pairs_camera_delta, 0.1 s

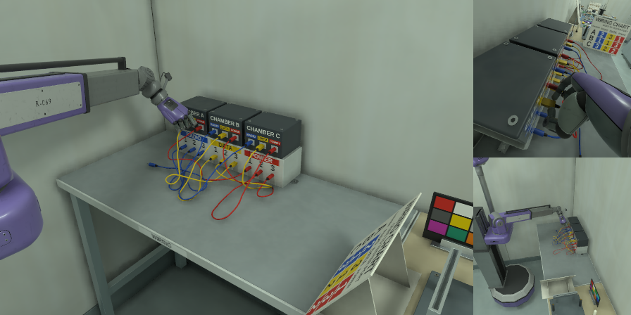R -178 -110 1380, 22 62 75, 77 36 -53, 0, tips 16 32 104, 19 63 104, 7 33 70, -8 29 65, -17 31 57. Base. Camera 1423, -2 -89 -46

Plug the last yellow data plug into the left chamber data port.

position x=-9 y=-12 z=-18 rotation rx=-0.3 ry=-1.5 rz=-0.9 grip=+3 thumb thumb_x=+0 thumb_y=-2 thumb_z=+0 index index_x=-1 index_y=+3 index_z=+0 middle middle_x=+0 middle_y=+1 middle_z=+7 ring ring_x=+0 ring_y=+0 ring_z=+3 little little_x=+0 little_y=+0 little_z=+2 | base forward=+0 left=+0 turn_left=+0.0
